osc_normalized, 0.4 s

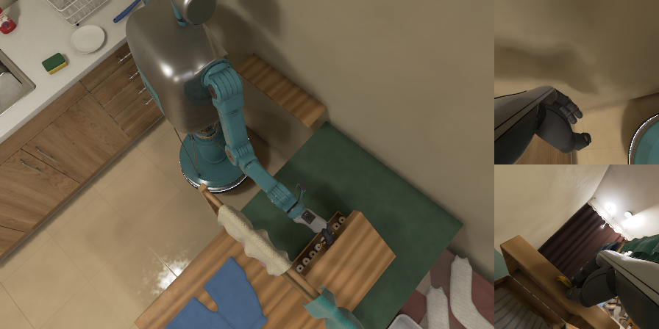R 76 -817 1001, 14 -65 -74, 16 -73 67, 0, tips 16 40 124, 22 52 126, 4 54 125. L 163 293 513, -26 -21 -94, -72 -60 34, 30, tips 15 -24 124, 21 -69 125, 4 -69 125. Base. Camera -201 -851 2226, 15 32 -94, 83 -56 -6

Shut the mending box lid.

[-0.033, 0.138, -0.225, -0.086, -0.022, 0.008, 1.00, 0.000, 0.000, 0.000, 0.000, 0.000, 0.000, 0.000, 0.000, 0.000, 0.000, 0.000, 0.000, 0.000, 0.000, 0.000, 0.38, 0.000, 0.000, 0.000, 0.000, 0.000, 0.000, 0.000, 0.000, 0.000, 0.000, 0.000, 0.000]
